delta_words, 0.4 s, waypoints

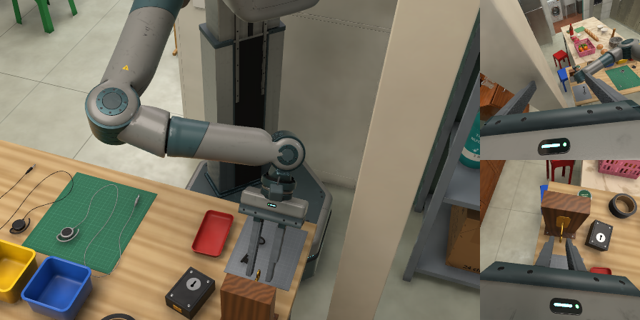R 43 982 647, -18 83 -53, -95 0 33, 30. L 257 492 948, -28 53 -80, -91 11 39, 128. Camera 1064, 0 71 70, 100 0 0

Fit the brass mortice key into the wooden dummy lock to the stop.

R right 2 up 12 away 8 tipaway 0 open 20 L right 0 tipaway 0
